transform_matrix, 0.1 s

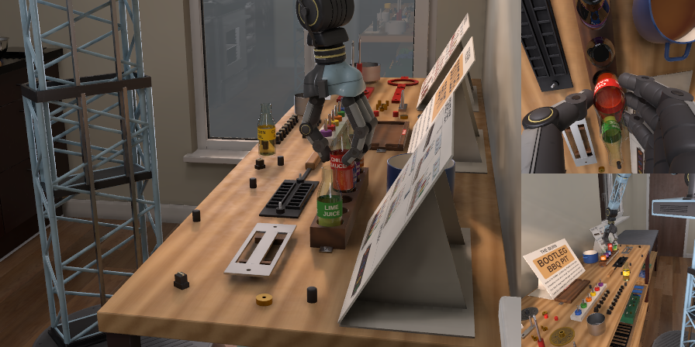R 793 181 140, 6 8 -99, 83 54 10, 40, tips 0 -31 176, 30 22 177, 0 32 179, -30 22 177. Base. Camera 1930 -724 546, -81 51 -30, 54 84 -3
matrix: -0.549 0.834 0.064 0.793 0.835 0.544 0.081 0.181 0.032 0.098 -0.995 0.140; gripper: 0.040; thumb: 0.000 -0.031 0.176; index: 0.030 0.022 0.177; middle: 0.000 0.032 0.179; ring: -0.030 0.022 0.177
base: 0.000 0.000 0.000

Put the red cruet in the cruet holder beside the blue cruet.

matrix: -0.548 0.835 0.051 0.791 0.836 0.545 0.063 0.178 0.025 0.077 -0.997 0.132; gripper: 0.024; thumb: 0.000 -0.015 0.171; index: 0.030 0.017 0.175; middle: 0.000 0.015 0.174; ring: -0.030 0.018 0.175
